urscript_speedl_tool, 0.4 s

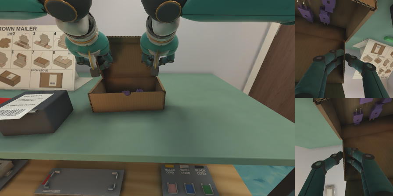R 31 77 400, 2 56 83, -99 -8 8, 0, tips 0 -8 145, 12 7 146, -12 7 146. L -158 79 384, -20 57 80, -95 7 -29, 0, tips 0 8 145, 12 -7 146, -12 -7 146. Base. Head -7 28. Camera 220, 0 47 88, 100 0 0

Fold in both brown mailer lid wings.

speedl(in_tool([0.062, -0.020, -0.001, -0.19, -0.64, -0.13]), a=5) # right
rq_move(255) # right
set_thumb([0.000, 0.000, 0.000]) # right
set_index([0.000, 0.000, 0.000]) # right
set_middle([0.000, 0.000, 0.000]) # right
speedl(in_tool([0.060, 0.019, 0.000, 0.20, -0.66, 0.11]), a=5) # left
rq_move(255) # left
set_thumb([0.000, 0.000, 0.000]) # left
set_index([0.000, 0.000, 0.000]) # left
set_middle([0.000, 0.000, 0.000]) # left
set_base([0.000, 0.000, 0.000])
set_head([0.00, 0.00])
